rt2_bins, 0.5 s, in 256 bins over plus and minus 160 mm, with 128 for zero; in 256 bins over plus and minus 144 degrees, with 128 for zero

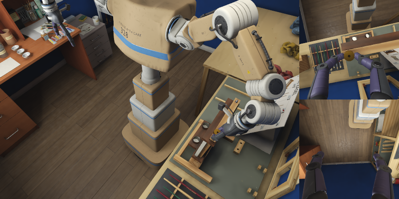R 338 -231 541, 0 0 -100, 0 100 0, 126, tips 0 -74 146, 0 74 147. L 228 581 409, -1 -36 -93, -100 7 -2, 22, tips 0 20 146, 0 -19 146. Base. Camera 643 673 1100, -41 -46 -79, -68 73 -6

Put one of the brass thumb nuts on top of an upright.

0 128 128 128 128 128 128 0 128 128 128 128 128 128 128 128 126 128 128 128 241 128 128 128 128 128 128 128 128 128
